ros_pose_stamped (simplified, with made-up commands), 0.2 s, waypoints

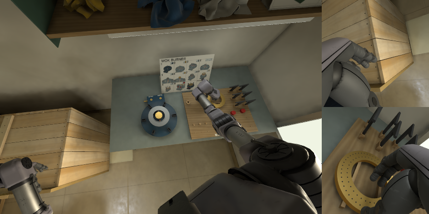R 357 -605 76, -4 -5 -100, -53 -84 6, 45, tips 15 17 124, 23 77 125, 5 77 126, -11 40 66, -27 38 59. L 410 524 292, -54 21 -81, -84 -13 52, 96, tips 15 12 123, 26 -105 124, 5 -106 125, -16 -106 122, -40 -102 103. Base. Camera 208 -29 943, 31 -19 -93, -53 -85 0
right_pose: {position: {x: 0.3568, y: -0.6054, z: 0.0756}, orientation: {x: 0.960, y: -0.279, z: -0.010, w: 0.031}}
right_gripper: {position: 0.0449}
right_thumb: {thumb_x: 0.0148, thumb_y: 0.0170, thumb_z: 0.1240}
right_index: {index_x: 0.0232, index_y: 0.0770, index_z: 0.1254}
right_middle: {middle_x: 0.0050, middle_y: 0.0766, middle_z: 0.1256}
right_ring: {ring_x: -0.0113, ring_y: 0.0401, ring_z: 0.0657}
right_little: {little_x: -0.0270, little_y: 0.0376, little_z: 0.0590}
left_pose: {position: {x: 0.4105, y: 0.5241, z: 0.2924}, orientation: {x: 0.698, y: -0.648, z: -0.284, w: 0.110}}
left_gripper: {position: 0.0960}
left_thumb: {thumb_x: 0.0150, thumb_y: 0.0120, thumb_z: 0.1231}
left_index: {index_x: 0.0259, index_y: -0.1054, index_z: 0.1244}
left_middle: {middle_x: 0.0050, middle_y: -0.1062, middle_z: 0.1253}
left_ring: {ring_x: -0.0161, ring_y: -0.1064, ring_z: 0.1217}
left_little: {little_x: -0.0397, little_y: -0.1020, little_z: 0.1032}
base: {forward: 0.0000, left: 0.0000, turn_left: 0.000}

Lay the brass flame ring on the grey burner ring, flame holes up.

right_pose: {position: {x: 0.3570, y: -0.6051, z: 0.0750}, orientation: {x: 0.960, y: -0.279, z: -0.009, w: 0.026}}
right_gripper: {position: 0.0455}
right_thumb: {thumb_x: 0.0147, thumb_y: 0.0168, thumb_z: 0.1240}
right_index: {index_x: 0.0230, index_y: 0.0774, index_z: 0.1254}
right_middle: {middle_x: 0.0050, middle_y: 0.0765, middle_z: 0.1256}
right_ring: {ring_x: -0.0115, ring_y: 0.0399, ring_z: 0.0654}
right_little: {little_x: -0.0274, little_y: 0.0377, little_z: 0.0588}
left_pose: {position: {x: 0.4103, y: 0.5240, z: 0.2923}, orientation: {x: 0.698, y: -0.648, z: -0.284, w: 0.110}}
base: {forward: 0.0000, left: 0.0001, turn_left: 0.000}
